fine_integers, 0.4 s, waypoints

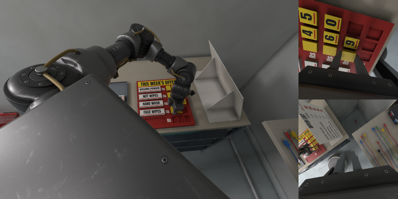R 624 -274 470, 23 19 -96, 47 -88 -6, 20. L 460 192 43, 1 0 -100, -65 -76 -1, 39. Base. Head 44 58. Camera 100 48 720, 38 37 -85, 70 -72 0
62391,-27401,47023,-29014,-7053,-4071,2015,46041,19220,4285,-29439,10833,-98,3880,0,0,0,7698,10069

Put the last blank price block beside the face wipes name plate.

62380,-27366,47037,-29014,-7053,-4071,2015,46008,19286,3699,-29513,10860,-36,3086,13,14,0,7674,10062
